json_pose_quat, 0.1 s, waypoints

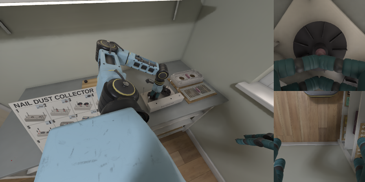R 410 -24 275, 0 0 -100, 0 100 0, 112, tips 19 -66 131, 19 66 131, -19 66 131, -19 -66 131. L 336 436 43, 0 2 -100, 74 68 1, 0, tips 18 4 105, 19 -5 104, -19 -5 108, -19 5 108. Base. Head 72 49. Camera 74 72 579, 20 63 -75, 95 -30 0
{"right": {"position": [0.410, -0.024, 0.275], "rotation": [0.000, 0.000, -1.000, -0.001], "gripper": 0.112, "thumb": [0.019, -0.066, 0.131], "index": [0.019, 0.066, 0.131], "middle": [-0.019, 0.066, 0.131], "ring": [-0.019, -0.066, 0.131]}, "left": {"position": [0.336, 0.436, 0.043], "rotation": [0.006, -0.402, -0.916, -0.008], "gripper": 0.000, "thumb": [0.018, 0.004, 0.105], "index": [0.019, -0.005, 0.104], "middle": [-0.019, -0.005, 0.108], "ring": [-0.019, 0.005, 0.108]}, "base": [0.000, 0.000, 0.000], "head": [1.262, 0.851]}

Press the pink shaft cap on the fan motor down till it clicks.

{"right": {"position": [0.411, -0.023, 0.275], "rotation": [0.000, 0.000, -1.000, 0.000]}, "left": {"position": [0.338, 0.437, 0.041], "rotation": [0.000, -0.402, -0.916, -0.002], "thumb": [0.018, -0.007, 0.098], "index": [0.019, 0.011, 0.093], "middle": [-0.019, 0.012, 0.091], "ring": [-0.019, -0.012, 0.091]}}
